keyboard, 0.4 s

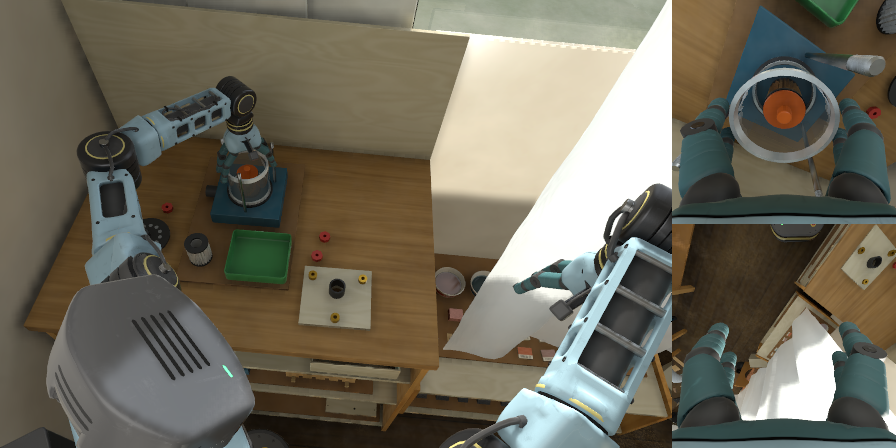R 342 577 252, 0 100 0, -51 0 86, 112, tips 19 -66 131, 19 66 131, -19 66 131, -19 -66 131. L -178 903 791, 0 100 0, -90 0 -44, 112, tips 19 66 131, 19 -66 131, -19 -66 131, -19 66 131. Base. Camera 1052, 4 82 57, 100 -5 0

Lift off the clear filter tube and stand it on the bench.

L> x19 thumb 0 -11 0 index 0 12 0 middle 0 12 0 ring 0 -12 0
